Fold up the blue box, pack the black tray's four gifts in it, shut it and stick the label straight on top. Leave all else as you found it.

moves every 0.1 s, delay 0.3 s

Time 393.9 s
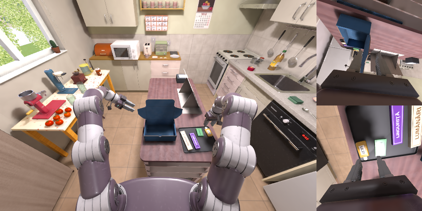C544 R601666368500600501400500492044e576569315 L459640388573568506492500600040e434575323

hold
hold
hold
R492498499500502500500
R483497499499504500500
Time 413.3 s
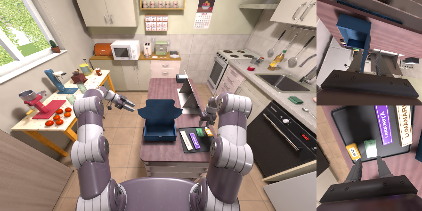C544 R592667369500600500400500500044e572568316 L459640388573568506492500600040e434575323

R512502498500497499500
R504504499
R500504499500500500500
hold
hold
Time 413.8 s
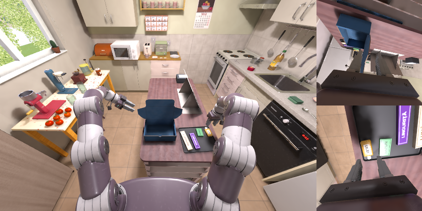C544 R604666369501600501401501489044e577570316 L459640388573568506492500600040e434575323

hold
R491498499500502500500
R482497499500504500500
R473495499499506500500
R469494499499508501500
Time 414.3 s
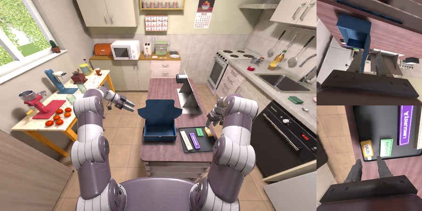C544 R604668369501600501401501490044e578571316 L459640388573568506492500600040e434575323

R470495499499507501500
R477497499500505501500
R487502499500503500500
R496505499
R500505499
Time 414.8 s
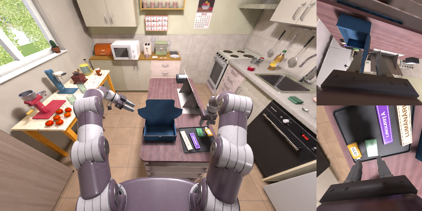C544 R590666369500600500400500501044e571567316 L459640388573568506492500600040e434575323

hold
hold
hold
R508497499500498500500
R517497499501496500500
R526496498501494500500
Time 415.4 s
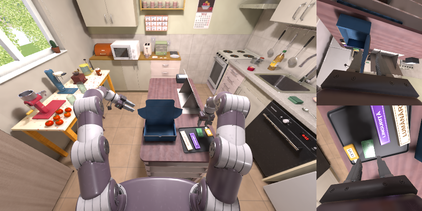C544 R588668369500600500400500503044e569568317 L459640388573568506492500600040e434575323

R531495498501492500500
R529495499501493499500
R523497499501495499500
R513502499
R504505499500499500500
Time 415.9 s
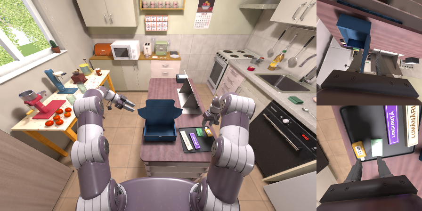C544 R598666369500600501400500494044e574569316 L459640388573568506492500600040e434575323

R500504499
hold
hold
hold
R491498499500502500500
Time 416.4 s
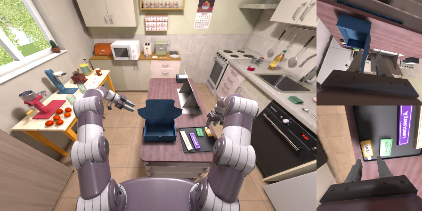C544 R604667369500600501401500489044e578571316 L459640388573568506492500600040e434575323

R482497499500504500500
R474496499499506500500
R469495499499507500500
R471495499499507501500
R477496499500505501500
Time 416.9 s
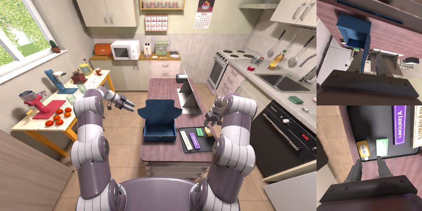C544 R599667369500600501400501493044e576570316 L459640388573568506492500600040e434575323

R487502498500503501500
R496506498
R500505499
hold
hold
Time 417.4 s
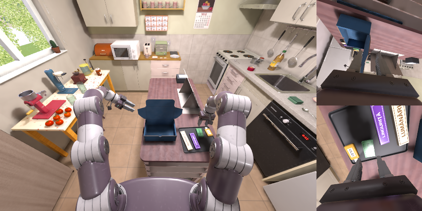C544 R588667369500600500400500503044e569567316 L459640388573568506492500600040e434575323

hold
R508498499500498500500
R517497499500496499500
R527496499501494499500
R531495499501493500500
R529495499501493500500
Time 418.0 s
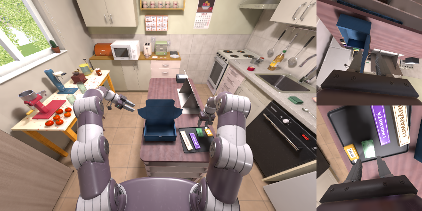C544 R589667369500600500400500502044e570568316 L459640388573568506492500600040e434575323

R522497500501494499500
R512502500
R504505499
R500504499
hold
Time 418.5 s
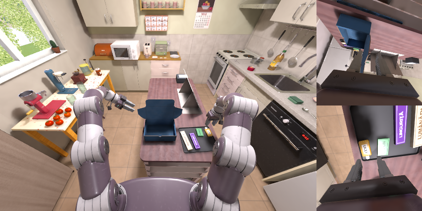C544 R603666369500600501400500490044e577570316 L459640388573568506492500600040e434575323

hold
hold
R492498498500502500500
R483497498500504500500
R473495499499506500500
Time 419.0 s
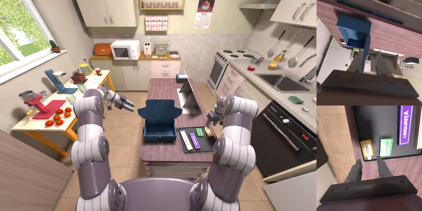C544 R604668369501600501401501489044e578571316 L459640388573568506492500600040e434575323

R468495499499507501500
R470495499499507501500
R477497498499506501500
R488501498
R496506499
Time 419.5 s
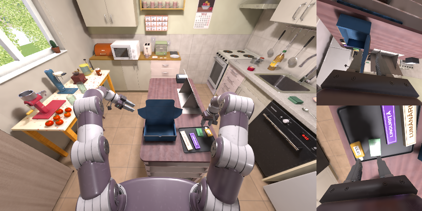C544 R592666369500600500400500499044e572568316 L459640388573568506492500600040e434575323

hold
hold
hold
hold
R508498499501498500500
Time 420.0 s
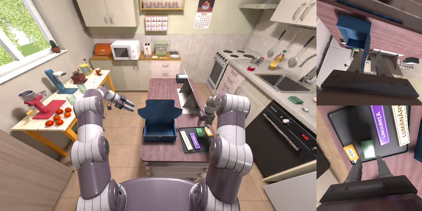C544 R588668369500600499400500503044e569568316 L459640388573568506492500600040e434575323

R518497499501496500500
R527497499501494499500
R531496499501492499500
R529496499501493499500
R523497499500495499500
R513501499500497500500
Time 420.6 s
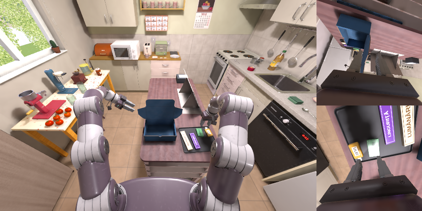C544 R595667369500600501400500497044e573568316 L459640388573568506492500600040e434575323

R504505499
R500504499
R499501499
hold
hold
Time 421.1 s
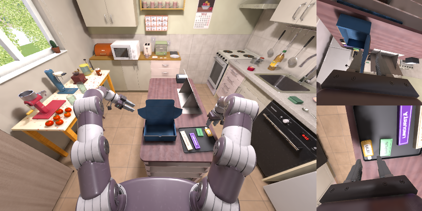C544 R604667369500600501401500489044e578571316 L459640388573568506492500600040e434575323

R492498499500502500500
R482497499500504500500
R473496499500506500500
R468495498499508500500
R470495499499507501500
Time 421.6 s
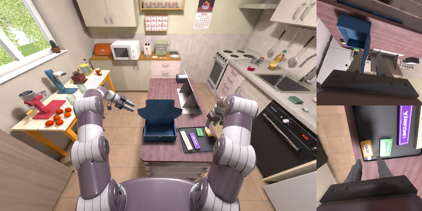C544 R603667369500600501400500490044e577571316 L459640388573568506492500600040e434575323

R476497499499505501500
R487502499
R496506499
R500505499
hold
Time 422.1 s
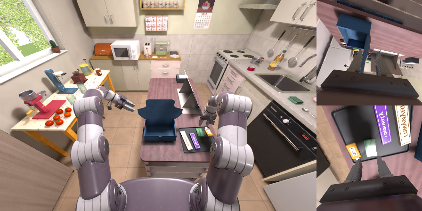C544 R589666369500600500400500502044e570567316 L459640388573568506492500600040e434575323

hold
R500499499500501500500
hold
R500499499
R501498499
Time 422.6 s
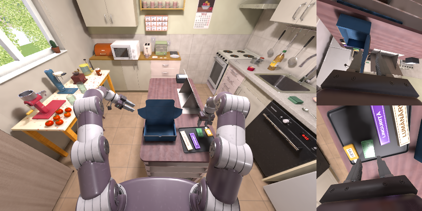C544 R588668369500600500400500502044e569568316 L459640388573568506492500600040e434575323

R508498498501498500500
R517497498501496500500
R526496498501494500500
R531495499501493499500
R530495499501493499500
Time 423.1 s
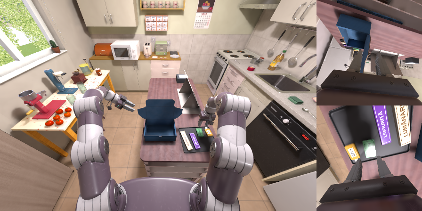C544 R590667369500600500400500501044e570568316 L459640388573568506492500600040e434575323

R523497499501495499500
R512501499500497499500
R504505499
R500504499
hold
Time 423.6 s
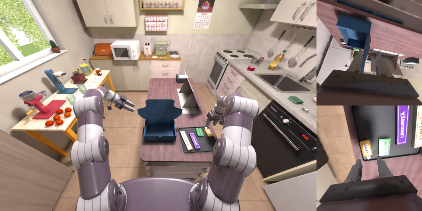C544 R604666369500600501400500490044e577570315 L459640388573568506492500600040e434575323

hold
hold
R492498499500502500500
R482498499500504501500
R473496499500506501500
R468495499499507500500
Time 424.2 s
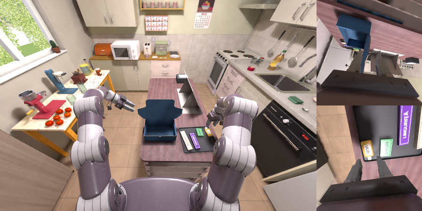C544 R604667369501600501401501490044e578571316 L459640388573568506492500600040e434575323

R471495500499507500500
R477497499499505501500
R487502499500503501500
R496506498
R500505499
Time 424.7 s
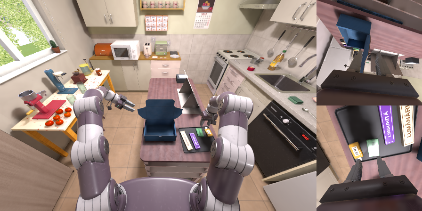C544 R591666369501600500400501500044e571567316 L459640388573568506492500600040e434575323

hold
R500499499
hold
R501499499
R508498499500498500500
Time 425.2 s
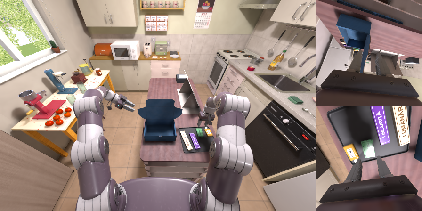C544 R588668369500600500400500503044e569568316 L459640388573568506492500600040e434575323

R517497499500496500500
R526496499501494500500
R531495499501493499500
R529495499501493499500
R523497499501494499500
R513501499
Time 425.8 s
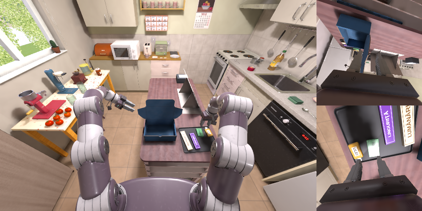C544 R594667369500600500400500497044e573569316 L459640388573568506492500600040e434575323

R504505499
R500504499
R499501499
hold
hold
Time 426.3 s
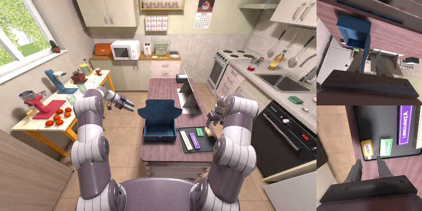C544 R604667369501600501401501489044e578571316 L459640388573568506492500600040e434575323

R491498499500502500500
R482497499500504500500
R473496499499506501500
R469495499499507501500
R471495499499507501500
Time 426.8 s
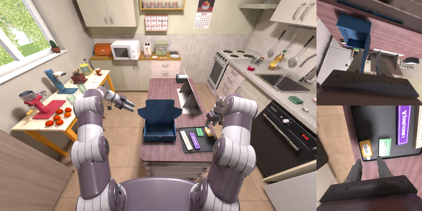C544 R602667369501600501400501491044e577571316 L459640388573568506492500600040e434575323

R477497498499506501500
R487502499
R496506499
hold
hold
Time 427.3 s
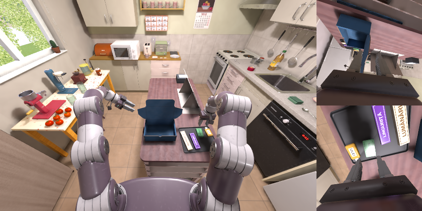C544 R588666369500600500400500503044e570567316 L459640388573568506492500600040e434575323

R500499499
hold
R501499499
R508498499501498499500
R517497499501496499500
R526496499501494500500
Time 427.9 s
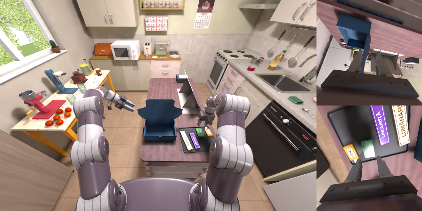C544 R588668369499600499400500503044e569568316 L459640388573568506492500600040e434575323

R531496499501492500500
R529496499501493499500
R523497499501495499500
R513501499500497499500
R504506499
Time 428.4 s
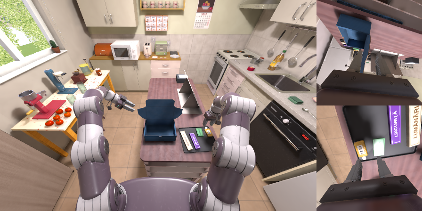C544 R600666369500600501400500493044e574569316 L459640388573568506492500600040e434575323

hold
R499501499501500500500
hold
hold
R492497499500502500500
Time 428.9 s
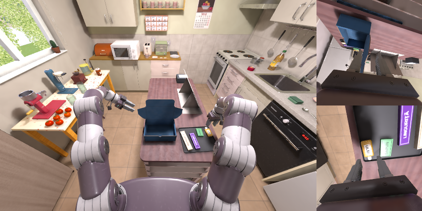C544 R604668369501600501401501489044e578572316 L459640388573568506492500600040e434575323

R482496499499504500500
R472496499499506500500
R468495499499508501500
R470495498499507501500
R477496498499505501500
